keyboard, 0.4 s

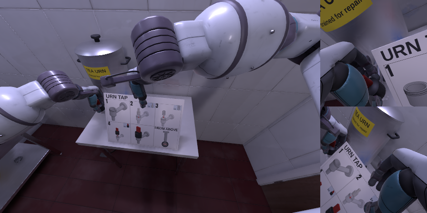R -78 293 312, -3 100 4, -40 -5 92, 36, tips 21 30 153, 33 86 154, 9 87 154. L -343 444 412, 0 100 -1, 19 -1 -98, 31, tips 19 -29 153, 34 -80 154, 9 -81 154. Base. Camera 628, 0 74 68, 100 0 0

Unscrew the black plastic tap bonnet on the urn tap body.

L> a1 r1 s1 q20 x15
